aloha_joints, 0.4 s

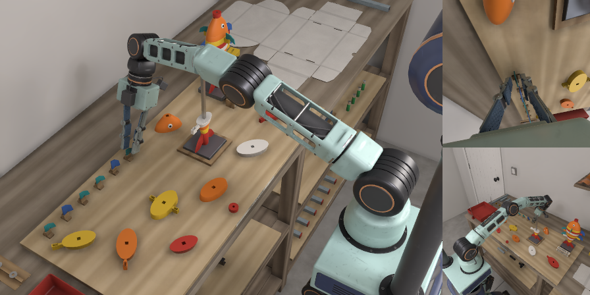R joints 2 68 -18 41 39 80 71, 711 13 58, 0 38 -93, -100 0 1, 24. Torso joints 354. Base. Camera -76 821 1121, 37 -61 -70, -85 -52 0
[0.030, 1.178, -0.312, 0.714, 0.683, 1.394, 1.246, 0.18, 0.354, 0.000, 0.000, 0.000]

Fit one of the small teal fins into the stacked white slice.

[0.030, 1.179, -0.312, 0.713, 0.683, 1.395, 1.246, 0.00, 0.354, 0.000, 0.000, 0.000]
